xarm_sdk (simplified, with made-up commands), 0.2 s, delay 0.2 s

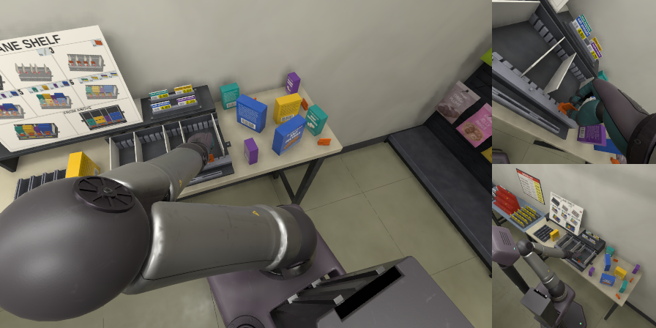R 422 45 60, 2 -27 -96, 98 -17 7, 0, tips 15 38 124, 23 53 126, 6 53 125, -10 43 56, -22 42 51. Base. Camera 1 123 694, 45 -24 -86, -47 -88 0
arm.set_servo_cartesian([422.4, 45.3, 59.8, 175.9, 15.2, 79.1])
arm.set_gripper_position(0)
arm.move_thumb(15.5, 38.4, 124.4)
arm.move_index(23.4, 52.9, 125.6)
arm.move_middle(6.4, 53.4, 125.1)
arm.move_ring(-10.0, 42.8, 55.7)
arm.move_little(-21.8, 42.1, 50.5)
base.move(0.0, 0.0, 0.0)

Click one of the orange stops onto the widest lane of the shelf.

arm.set_servo_cartesian([422.6, 43.3, 44.5, 175.4, 14.4, 79.5])
arm.move_thumb(17.2, 48.6, 121.3)
arm.move_index(22.2, 47.2, 123.6)
arm.move_middle(5.9, 48.3, 122.7)
arm.move_ring(-10.2, 43.0, 55.4)
arm.move_little(-21.4, 42.1, 50.5)
base.move(-0.1, 0.2, 0.0)
